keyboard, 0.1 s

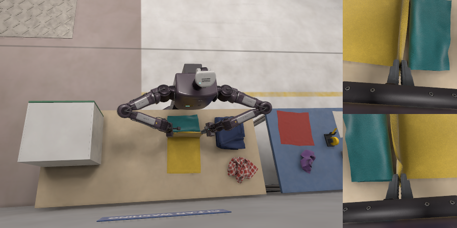R 185 1696 433, 33 94 2, 4 1 -100, 4. L 444 1696 443, -44 90 -1, -4 -1 100, 4. Base. Camera 2686, 10 94 33, 99 -10 0

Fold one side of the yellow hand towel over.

R> a1 f7 s11 i3 x4 L> f8 s11 i3 l1 x2
